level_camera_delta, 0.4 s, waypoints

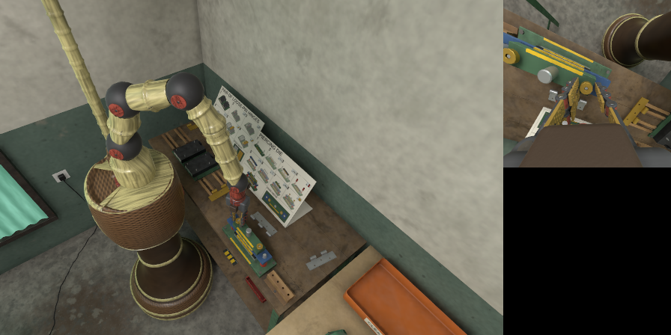R -30 1204 722, 0 100 1, -90 0 44, 35. Base. Camera 2173, 2 76 65, 100 -3 0

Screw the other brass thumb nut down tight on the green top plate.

R501500499500395499500 B500500500
